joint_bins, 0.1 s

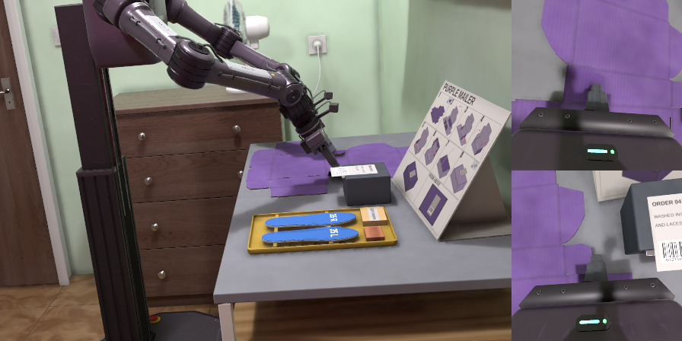R joints 51 38 -78 79 -37 -40 105, 602 -183 50, 50 -1 -86, -1 -100 1, 0. L joints 47 29 -77 72 -29 -35 104, 604 96 26, 51 -15 -85, 1 -98 17, 0. Torso joints 901. Base. Camera 520 -1882 567, -8 95 -29, 99 6 -9

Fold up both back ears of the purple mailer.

132 127 126 131 123 126 135 0 128 128 128 128 128 128 128 1 128 128 128 128
